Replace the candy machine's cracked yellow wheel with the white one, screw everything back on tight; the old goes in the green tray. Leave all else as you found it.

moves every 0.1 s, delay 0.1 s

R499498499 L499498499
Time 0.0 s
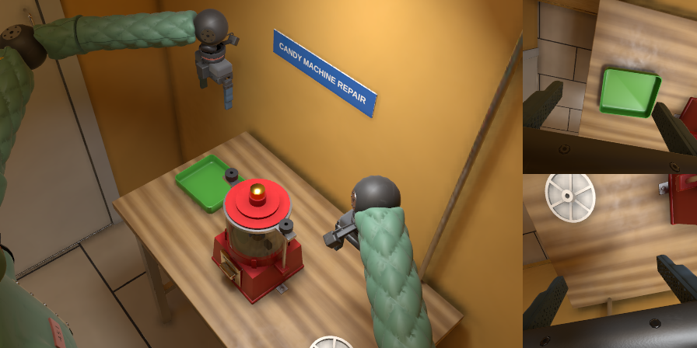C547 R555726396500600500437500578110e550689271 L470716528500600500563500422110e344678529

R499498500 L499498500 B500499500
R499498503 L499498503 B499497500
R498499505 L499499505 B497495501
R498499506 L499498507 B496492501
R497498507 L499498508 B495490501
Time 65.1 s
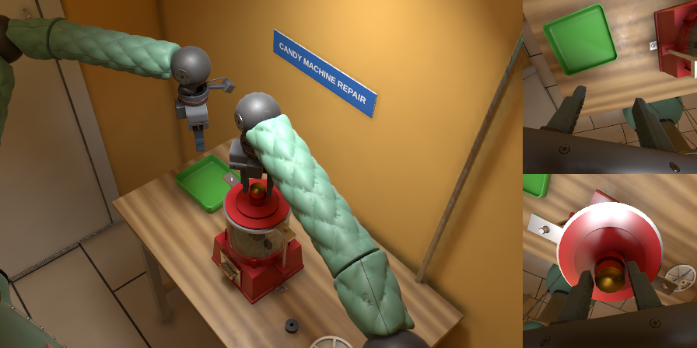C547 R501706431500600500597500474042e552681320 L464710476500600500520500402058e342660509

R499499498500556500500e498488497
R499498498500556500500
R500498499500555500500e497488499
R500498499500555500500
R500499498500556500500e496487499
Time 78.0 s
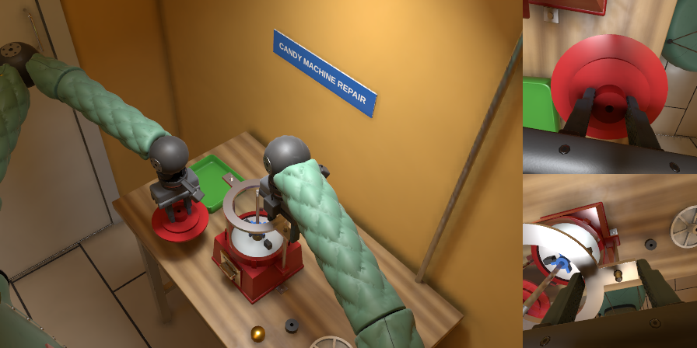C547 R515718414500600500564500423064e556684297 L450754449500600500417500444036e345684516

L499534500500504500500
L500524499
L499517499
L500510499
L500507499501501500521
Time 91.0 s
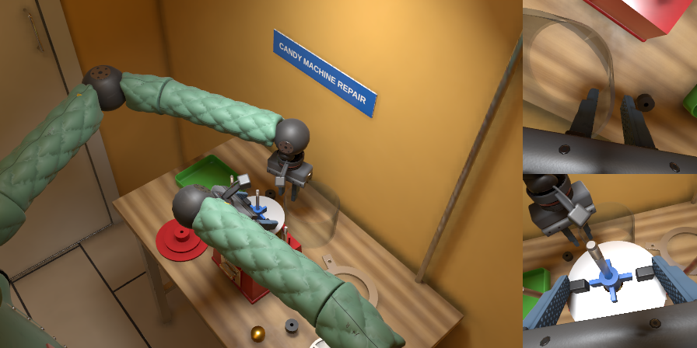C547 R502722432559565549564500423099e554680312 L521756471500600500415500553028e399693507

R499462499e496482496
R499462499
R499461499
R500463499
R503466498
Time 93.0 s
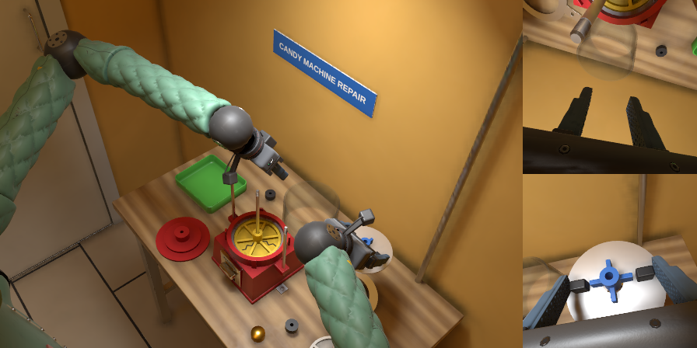C547 R561723409559564549564500423099e554693259 L512710451545585527437509577043e383668507

R538533484e497517483 L483475470512506490500e498483495
R537534485e497515486 L482478470511505491500e501482493
R536536486 L484486472509504492500
R535538486 L487496479506503495500
R532540488 L492512489504502497500
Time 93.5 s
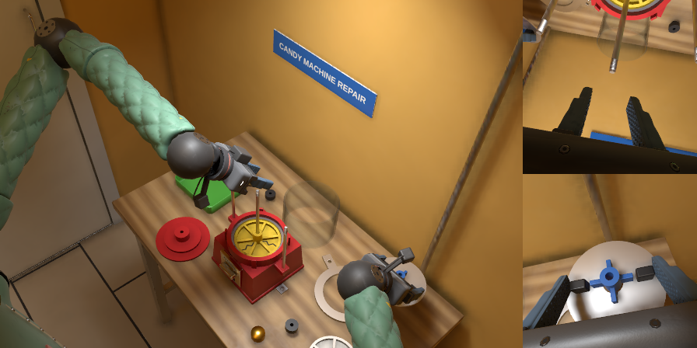C547 R583743401559564549564500423099e552703248 L504699435563568538446502584043e382658504

R528540489 L496526496
R521539491 L498541499
R513534494e501512503 L499549500e514526505
R506528497 L498553500
R500519499 L498550500
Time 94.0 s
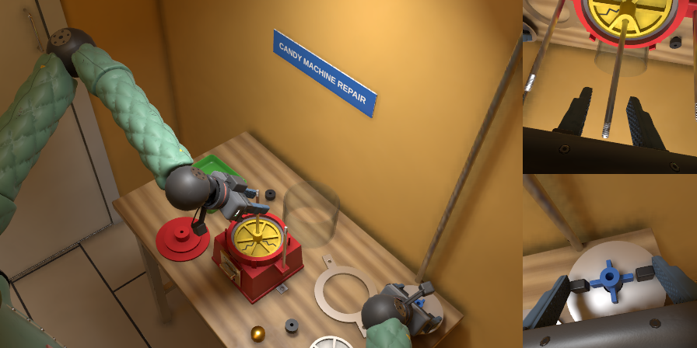C547 R598768396559565549564500423099e551711245 L502719432565565540448500585043e386666505

R498512500 L498547500
R498507500500501500510 L498542500
R499502500 L498534500
L499524500
L499517500
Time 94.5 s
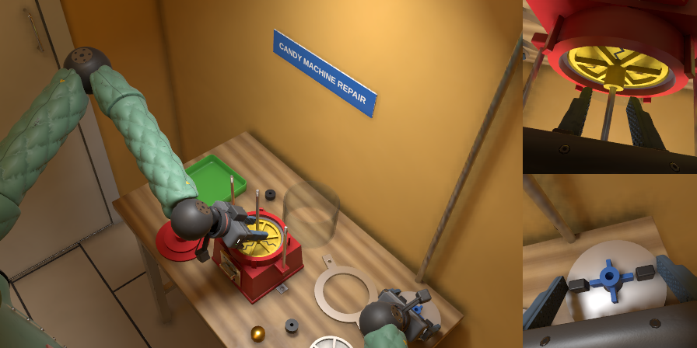C547 R598773396559564548563500423109e551714245 L502742431565565540448500585043e391680508

L498512500e504508500
L499505500
hold
hold
L498498500501500500467
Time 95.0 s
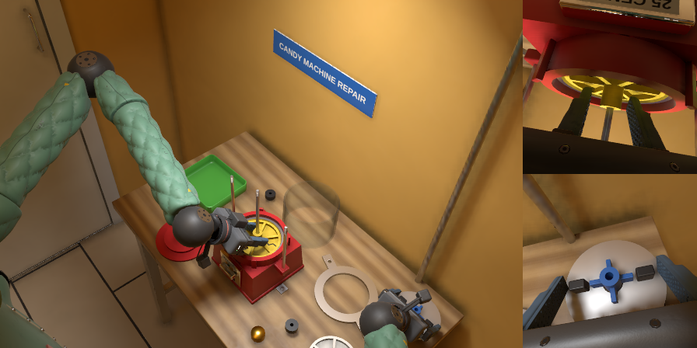C547 R598773396559564548563500423109e551714245 L502746431565565540448500585043e393683508

hold
L499499500
hold
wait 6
R498497501
hold
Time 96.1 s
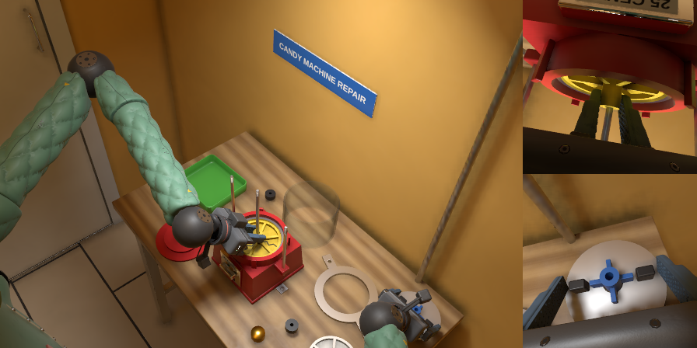C547 R598773396559564548563500423109e551714245 L502746431565564540448500585023e393683508

hold
hold
R499487500 L499488500
R498476499 L499477500
R493472497500498500500 L499468500
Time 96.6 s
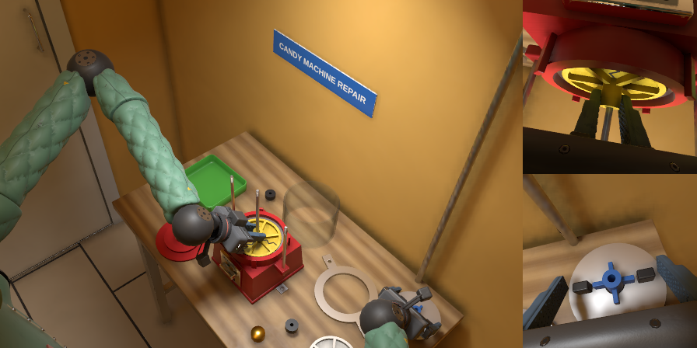C547 R598770396559564549563500422109e551713245 L502744432565565540448499585023e392682507

R486475494500497500500 L499464500
R474480487500495500500 L499462500
R463486480499493500460e490494475 L499462500e496493499
R457491476499491500460e487495471 L499462499e494482497
R455494477500490501460 L499464500e493477495
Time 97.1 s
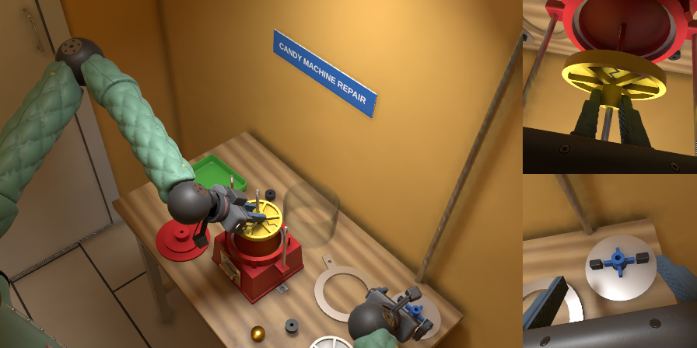C547 R585759388555565553570500429103e547709236 L502725431565565540448499585023e389673507

R454497476500489501460 L499463500e493481496
R454498477500489500473 L499465500e495486497
R453499476500489500500 L499463500e495486497
R455500477500490500500 L499464500e496486496
R460501479500492500500 L499465500e496487496
